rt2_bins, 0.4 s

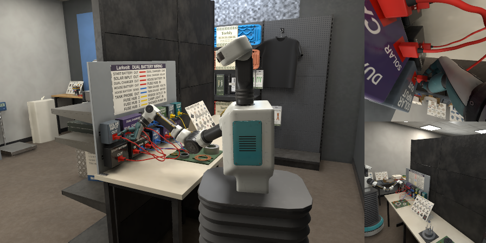R 676 -369 1057, 83 55 -8, -9 0 -100, 2, tips 14 36 124, 16 59 126, 7 45 62, -10 42 56, -22 42 51. Base. Camera 19 961 1453, 21 -95 -21, -98 -21 -2

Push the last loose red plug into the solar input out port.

0 131 127 129 128 131 131 254 128 128 128 128 128 128 128 128 128 128 128 128 128 128 128 128 128 128
